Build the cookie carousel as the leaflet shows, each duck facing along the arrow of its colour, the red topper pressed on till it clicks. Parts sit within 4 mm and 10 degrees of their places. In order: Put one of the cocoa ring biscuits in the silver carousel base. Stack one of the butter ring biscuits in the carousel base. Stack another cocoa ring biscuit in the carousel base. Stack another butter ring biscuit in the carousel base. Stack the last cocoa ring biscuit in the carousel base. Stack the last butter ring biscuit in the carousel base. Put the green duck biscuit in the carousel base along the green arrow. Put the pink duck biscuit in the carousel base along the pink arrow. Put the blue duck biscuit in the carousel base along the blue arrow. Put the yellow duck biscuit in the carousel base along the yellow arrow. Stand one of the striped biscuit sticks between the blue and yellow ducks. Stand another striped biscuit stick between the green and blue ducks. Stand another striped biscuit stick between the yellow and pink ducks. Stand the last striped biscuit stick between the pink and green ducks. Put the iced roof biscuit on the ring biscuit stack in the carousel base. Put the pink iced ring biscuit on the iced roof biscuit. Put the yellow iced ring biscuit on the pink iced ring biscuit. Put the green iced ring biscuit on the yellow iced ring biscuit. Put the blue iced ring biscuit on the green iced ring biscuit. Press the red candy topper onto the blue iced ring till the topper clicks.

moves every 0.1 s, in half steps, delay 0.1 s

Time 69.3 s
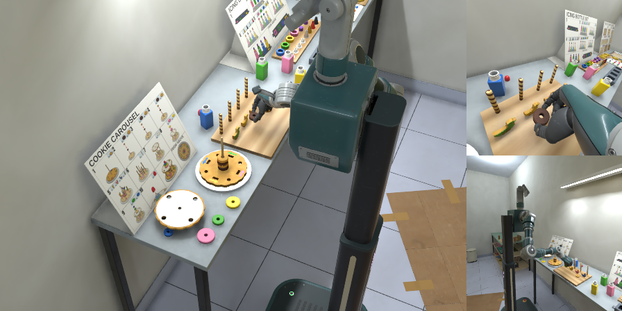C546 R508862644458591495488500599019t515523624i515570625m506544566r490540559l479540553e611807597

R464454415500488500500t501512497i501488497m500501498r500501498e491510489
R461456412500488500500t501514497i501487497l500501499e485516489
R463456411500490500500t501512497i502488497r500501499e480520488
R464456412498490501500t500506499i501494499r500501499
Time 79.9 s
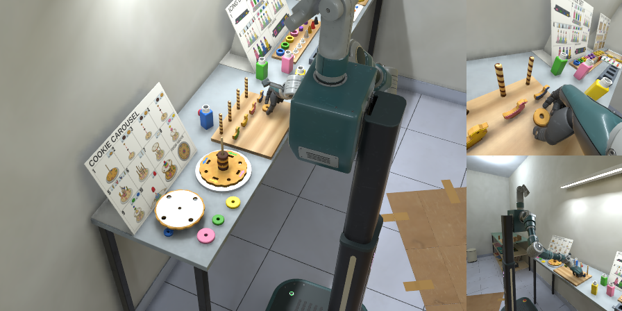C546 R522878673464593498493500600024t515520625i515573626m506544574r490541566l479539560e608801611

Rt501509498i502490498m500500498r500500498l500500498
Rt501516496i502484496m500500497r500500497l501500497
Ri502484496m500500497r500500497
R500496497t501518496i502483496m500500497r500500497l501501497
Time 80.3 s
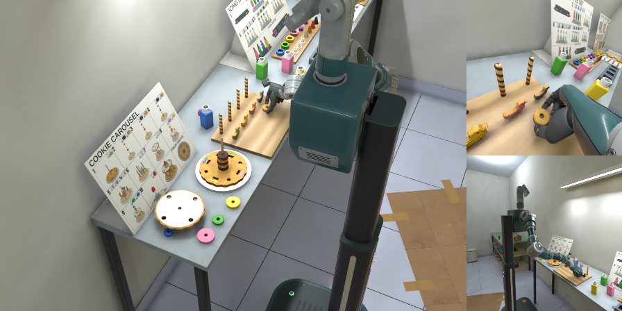C546 R522878673464593498493500600019t515523624i515569625m507544572r490540564l479539558e608801611

R497480490m500500497r500500497
R492464478500498500500m500500497l500500498
R480456452500494500500i502483495m500500497r500500497l500500498e515486503
R468456425500492500500e513494494
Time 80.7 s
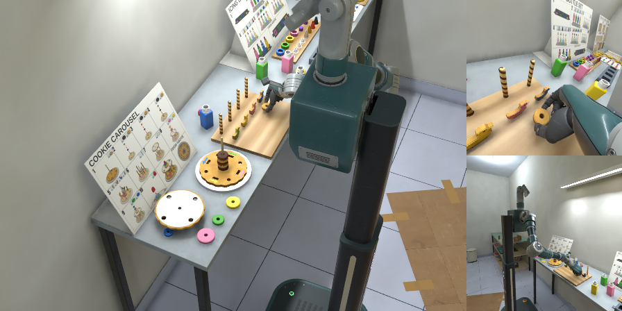C546 R521874671464593498493500600018t515524624i515569626m507544568r490540561l479540555e610800611

R460456410500492500500m500500497r500501497l500501498e510502487
R460456408500492500500
R460454408500490500500
R460456408500490500500m500501498r500501499l500501499e497510490
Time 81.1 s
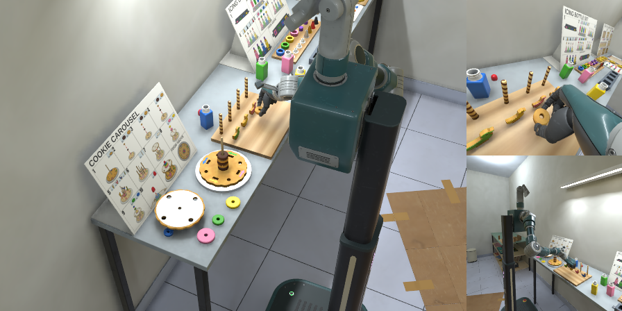C546 R513864653464593496487499599018t515523624i515569625m507544565r490541558l478540553e612800608

R459454409500490500500
R459454409497490500500
R460456408497490500500r500501499l500501499
R459456409500490500500e471526491
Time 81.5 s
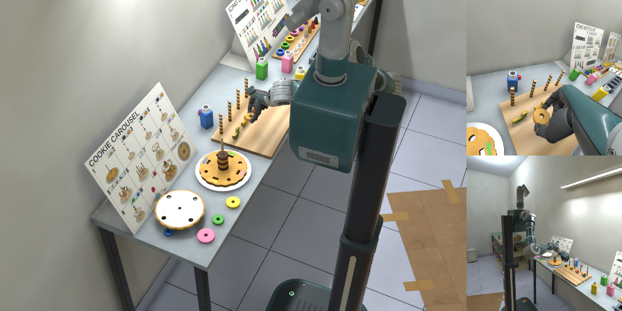C546 R505854633465593493480500598018t515523624i515569625m507545563r490542557l478541552e610804604

R458456407500490500500e464528492
R459456409500490500500e459532485
R461458412500490500500e452536481
R461462418500492500500e448536479
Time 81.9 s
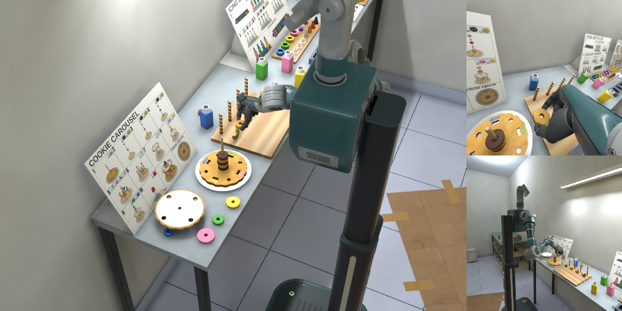C546 R496845613465593491472499596018t515523624i515569625m507545563r490543556l478542551e602811601

R468472438500494500500e454528484
R479484460
R489494478
R495498491498498501500
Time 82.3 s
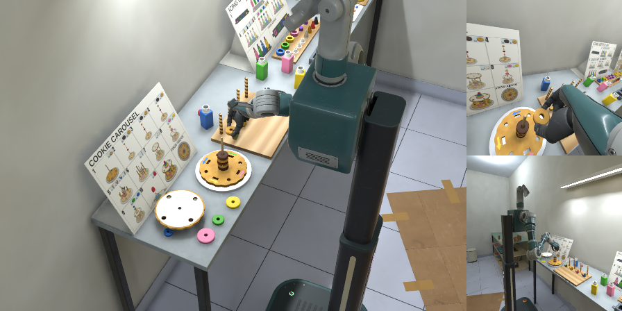C546 R489838600466593490469499595018t515523624i515569625m507545563r490543556l478542551e592818597

R499500496
hold
hold
hold
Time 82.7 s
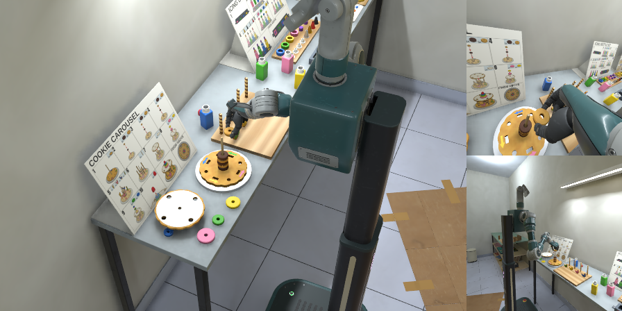C546 R488838599466593489468500595018t515523624i515569625m507545563r490543556l478542551e591818596

hold
R499498496
R495500494
R492500494
R489500493
R489500493
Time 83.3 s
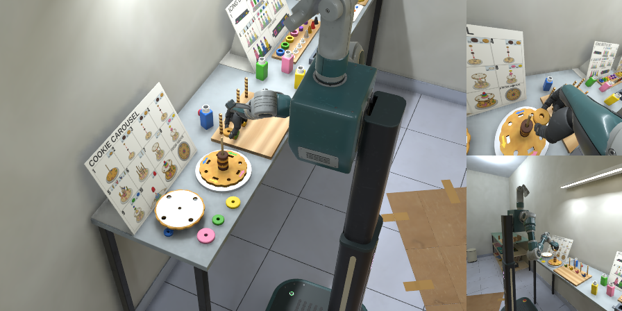C546 R487838598466593489468500595018t515523624i515569625m507545563r490543556l478542551e590819596

R490500495
R492500494
R492500494
R492500494
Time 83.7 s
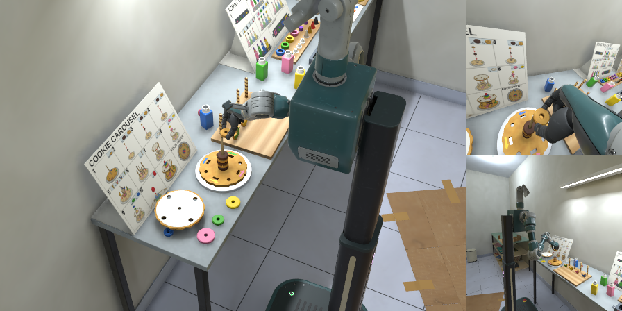C546 R485838597466593489468500595018t515523624i515569625m507545563r490543556l478542551e587820595

R492500494
R491500492
R491500492
R492500494
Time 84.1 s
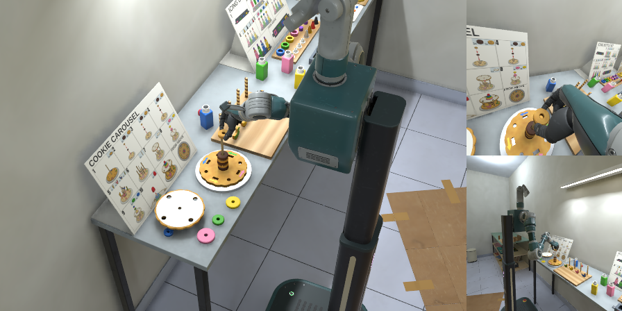C546 R483839596466593488468500595018t515523624i515569625m507545563r490543556l478542551e585821594

R495504497
R497506497
R499508496
R500510497
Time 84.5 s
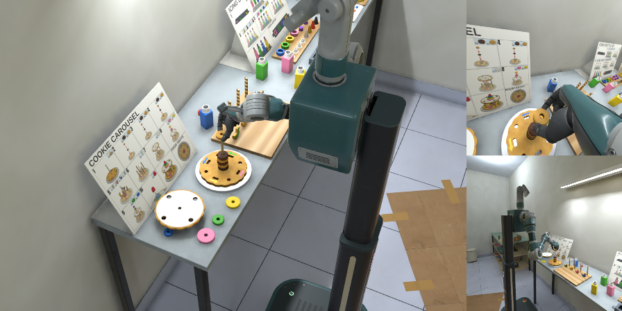C546 R481839596466593489468500595018t515523624i515569625m507545563r490543556l478542551e584821594

R500510497
R500506497
R502502496
hold
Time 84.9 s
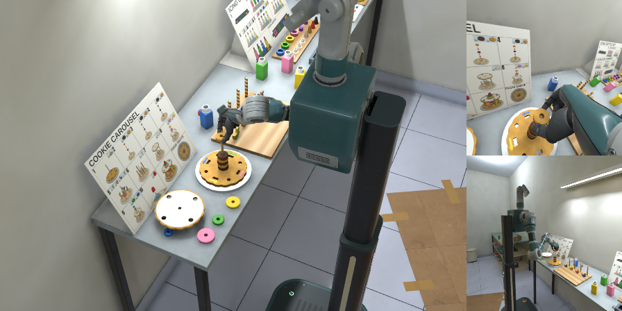C546 R481842596466593489468500595018t515523624i515569625m507545563r490543556l478542551e584821593

hold
hold
R500514497
R500530497e508496503
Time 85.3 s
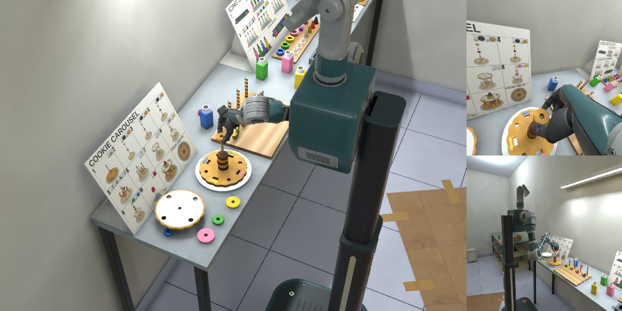C546 R481842596465593489468500595018t515523624i515569625m507545563r490543556l478542551e585821593

R502548499
R502558499
R500556497
R500546497
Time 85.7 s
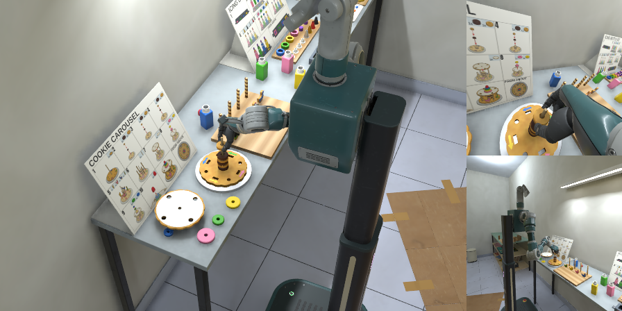C546 R481853596466593488468500595018t515523624i515569625m507545563r490543556l478542551e587821592

R502532499
R502520499
hold
R500502497
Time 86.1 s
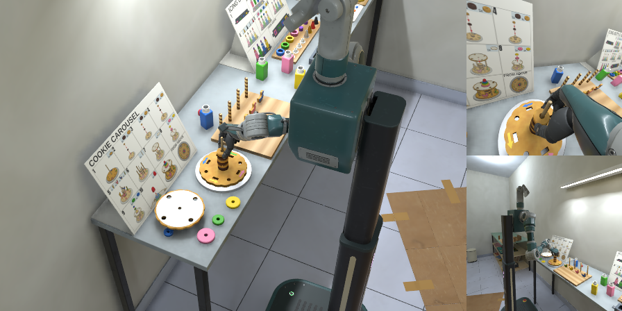C546 R481859596466593488468500595018t515523624i515569625m507545563r490543556l478542551e588821591

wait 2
Rt501513497i501488497
Rt500505499i500496499
Rt500499500i500501500
Rt500499500
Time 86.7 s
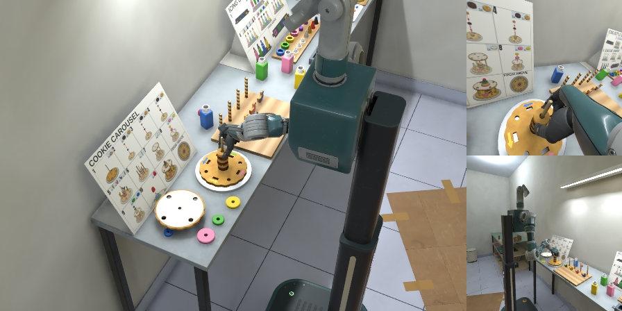C546 R481859596466593489468500595019t515523624i514570625m507545563r490543556l478542551e588821590

Rt500498500i501501500
Rt500498500i500502500
Rt500495500i500505500m500500502r500499501l500499501
Rt500494500i500507500m500499506r500497503l500500503
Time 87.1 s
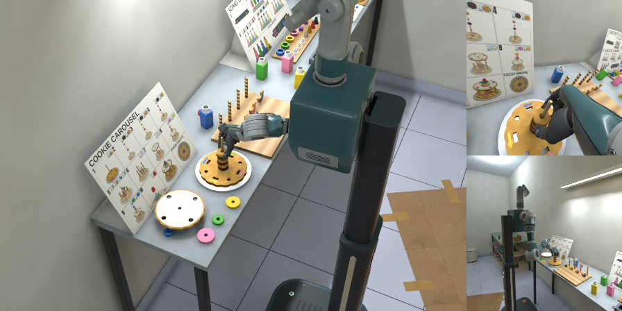C546 R481859596466593489468500595023t515520624i515572625m507545563r490543556l478542551e588821590

Ri500505500r500498506l500499504
Rt500498500m500500506l501498506
R503498497m500500506r500500503
R507488499r500500502l500500502
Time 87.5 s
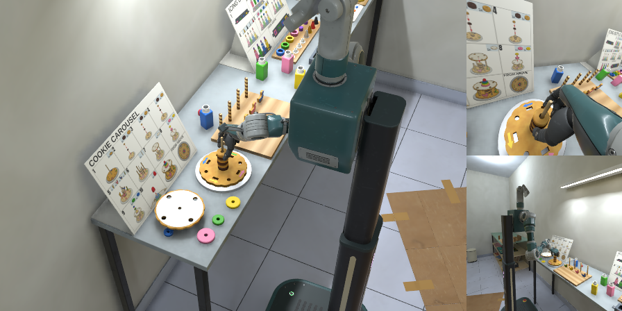C546 R481859596466593489468500595031t515515624i515578625m507544570r490540562l478540556e588821590

R513476502r500500502l500500502e509492516
R515474503r500500502
R514478501r500500502l501499502
R507486499r500500502
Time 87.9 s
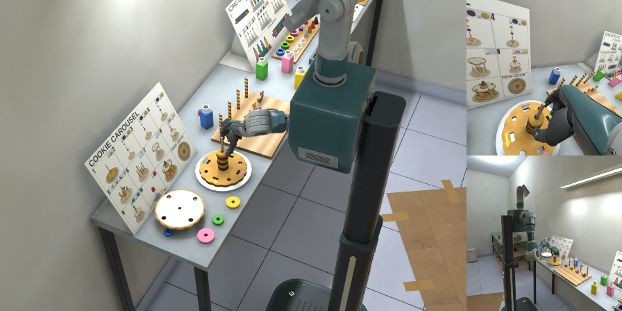C546 R483855597465593489468500595031t515515624i515578625m507544574r490540564l478540559e590820593

hold
hold
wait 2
Rt500497501i501504501m499500505
Rt500489501i503514501m498505523
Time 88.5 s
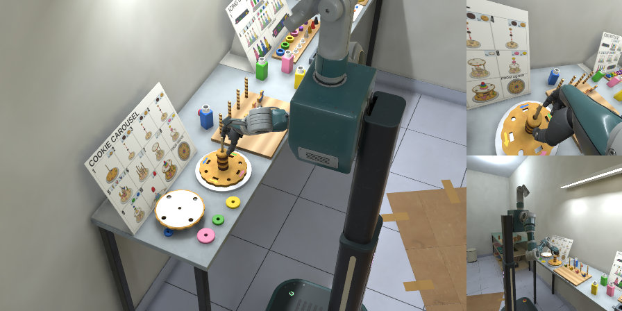C546 R484854597466593489468500595031t515515625i515578625m507544574r490540566l479539560e591820593

Rt500480500i505520500m498528544
Rt500478498i507520498m501551543
Rt500484497i504512498m503552525
Ri503507498m501536506
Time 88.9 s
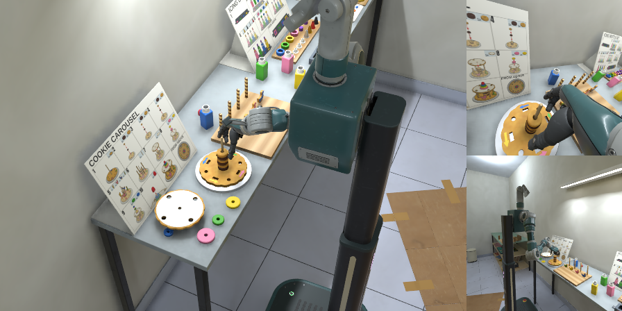C546 R484854597466593489468500595083t515493624i521601625m506581623r490540566l479539560e591820593

Rm500517500
Ri501501500
hold
hold
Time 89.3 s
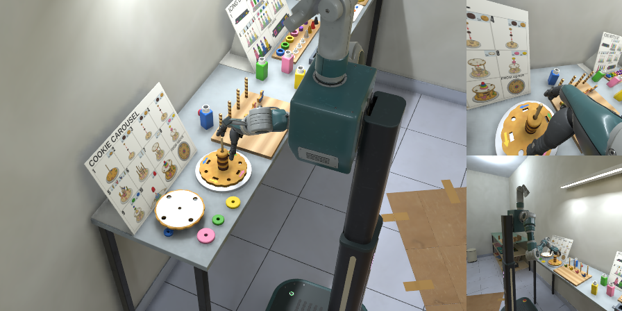C546 R484854597466593489468500595096t515488623i524606624m506606625r490540566l479539560e591820593

hold
hold
R505494512502492499500t500504501i500499500m500498500
R509490529503484500500t500513502i500494501m500493500
R514490551503474500500t500517501i500489501m500487500
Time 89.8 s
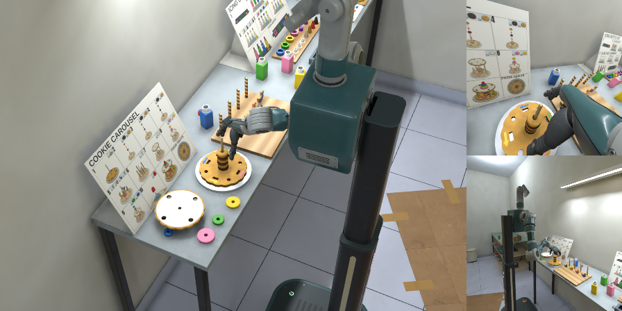C546 R484853598466593488466499594096t515489623i524605624m506606625r490540566l479539560e591819595

R520490570503464500500t500514500i500486500m500487500
R525494581504458502500t500512500i500488500m500488500e548398612
R525500584505456503500t500512500i500489500m500488500e540380611
R522514581505452503500t500515500i500487500m500488500e524380598
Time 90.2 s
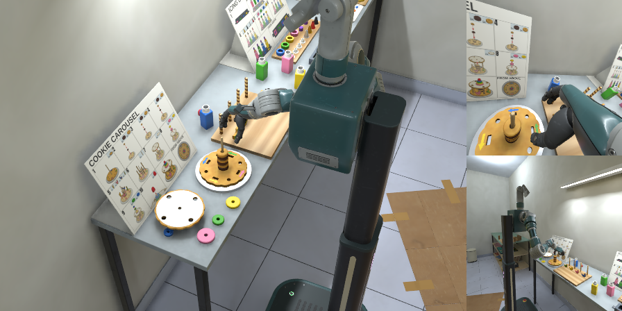C546 R489852612469594483443497582068t515507624i524590625m506590625r490540566l479539560e600804614

R520530575504452502500t500513500i500488500m500488500e503390584
R519542565503456503500t500510500i500488500m500488500
R516546555503462503500t500508500i500488500m500488500
R513540536503474503500t500499500i500499500m500499500
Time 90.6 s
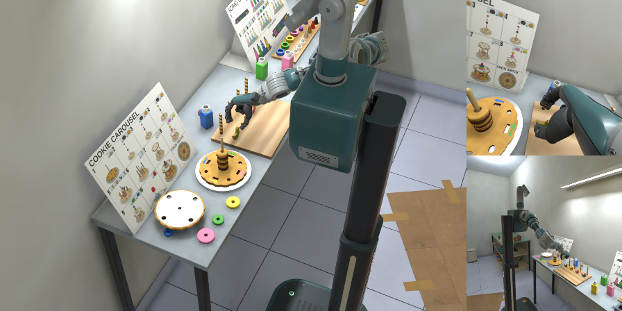C546 R493858629475594475418493557037t515523624i524575625m506575625r490540566l479539560e601781632

R507526520503486503500t501506499i500497499m500497499r500500499l500500499
R505514506501494502500t500502500i500496500m500496500r499500500l500500499
R504506502t500503500i500497500m500497500
Rt500508498i499495499m500495499r500501498l500500498
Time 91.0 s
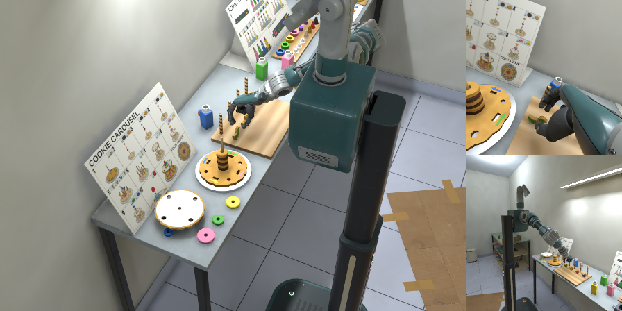C546 R495864635477594474412491546025t515528624i524568625m506569625r490540565l479539559e597776636

Rt500499500i500499500m500501500r500500501l500500501
Rt500504499i500497499m500498499r501500500l501500500
Rt500496501i501501501m500500501r500500501l500500501
Rt500502500i500499500m500499500
Rt501508498i499497499m500496499r500500498l500500498
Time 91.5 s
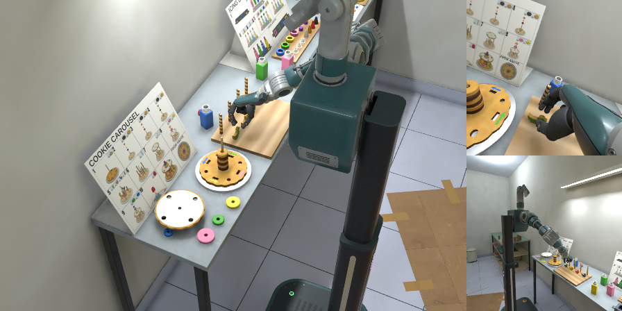C546 R495865635477594474412491546019t515531623i524564625m506566624r490540566l479539559e597776636

Rt500498500i500501500m500500501r500500501l501500500
Rt500495501i500502501m500501501r500500501
R502498496
Rl500500501
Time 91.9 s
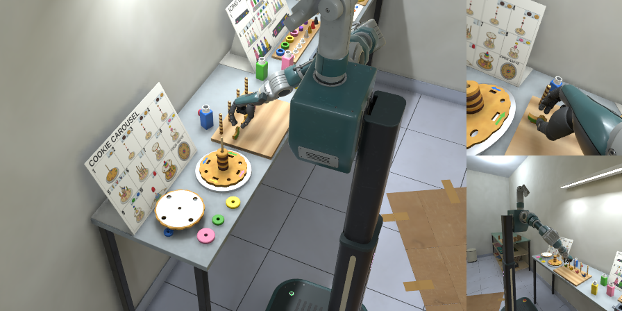C546 R495865635477594474412491546019t515531623i523565625m506565625r490540566l479539559e597776636

hold
hold
R494508500
R490520503
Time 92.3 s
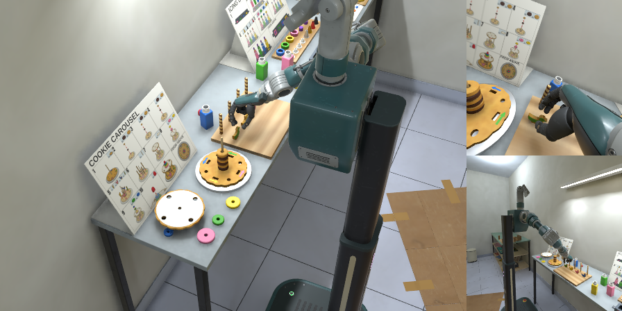C546 R495865635477594474412491546022t515528624i523566626m506565625r490540566l479539560e597776636

R491534502
R496540498
R500536497
R503526497t500503500i500496500m500497500
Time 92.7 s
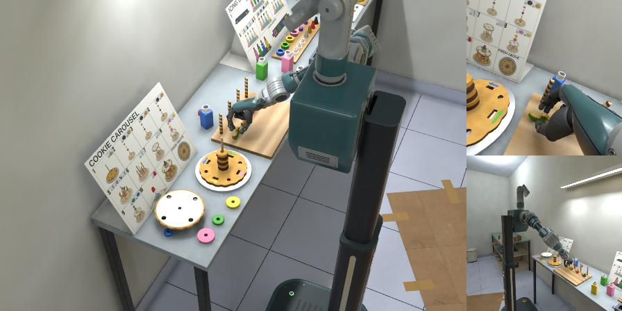C546 R493873635476593473412491546022t515528624i523566626m506566625r490540566l479539560e593781635

R503512497t500505500i500494500m500495500
R500502497i500494500m500495500
Rt500504500i500494500m500495500
Rt500504500i500494500m500495500
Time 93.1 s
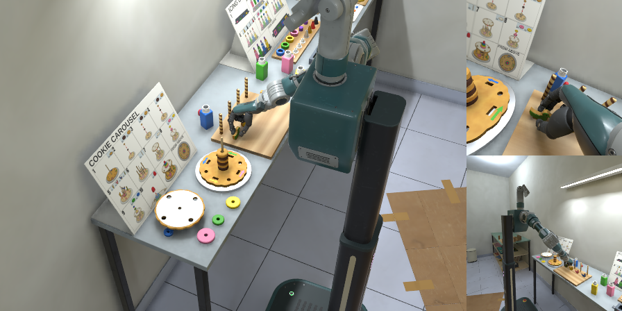C546 R493875636477594474412491546012t515533624i523560626m506561625r490540566l479539560e592784634

Ri500494500m500495500
Rt499504500i500493499m500494499
Rt499500500i500497499m500499499
Rt500507497i499496498m500498498r500500499l500500499
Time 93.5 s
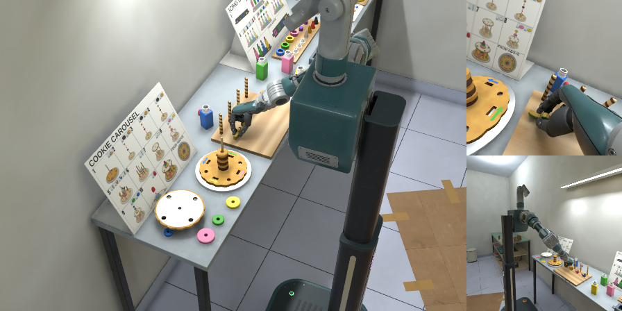C546 R493875636476594474412491546005t515534625i524554626m506555626r490540566l479539560e592784634

Rt502514495i498494497m500495497r500500497l500500497
Rt502518494i498492497m499493497l501500497
Ri498491497m499493497r500500497e502504496
Rr500500497l501501497e509510489
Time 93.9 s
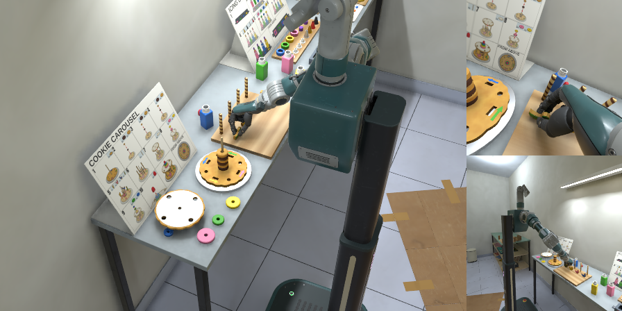C546 R493875636477594474412491546003t515537624i524554626m506556625r490540563l479539557e592784634

Ri498490496e511516485
Rr500500497l500500498e511520482
Rr500500497l500500498e513522481
Re513526475
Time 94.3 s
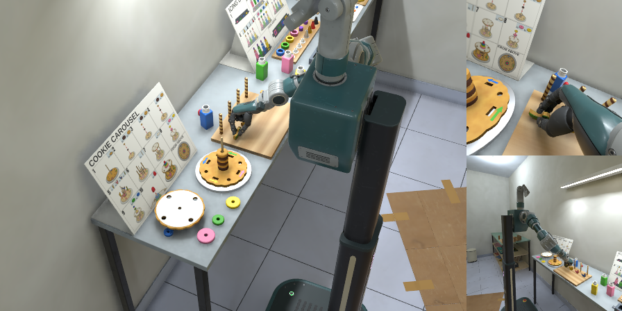C546 R493875636476594474412491546003t515537624i524554626m506556625r490540560l479540554e595788631

Re514530470
Rr500501498l500501498e514536464
R502486496e513524473
R500466494
